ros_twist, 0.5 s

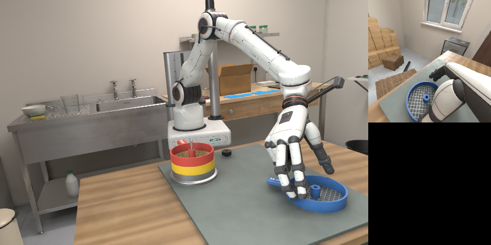R 750 260 57, 34 24 -91, 58 -81 0, 136, tips 21 -16 175, 34 149 177, 9 149 178, -14 57 94, -30 55 84. Base. Camera 1316 -67 379, -97 3 -25, 6 99 -8

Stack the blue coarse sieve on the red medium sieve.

twist: {linear: {x: 0.003, y: 0.000, z: -0.041}, angular: {x: 0.00, y: 0.00, z: 0.00}}
gripper: {position: 0.136}
thumb: {thumb_x: 0.000, thumb_y: 0.000, thumb_z: 0.000}
index: {index_x: 0.000, index_y: 0.000, index_z: 0.000}
middle: {middle_x: 0.000, middle_y: 0.000, middle_z: 0.000}
ring: {ring_x: 0.000, ring_y: 0.000, ring_z: 0.000}
little: {little_x: 0.000, little_y: 0.000, little_z: 0.000}
cmd_vel: {linear: {x: 0.000, y: 0.000}, angular: {z: 0.000}}
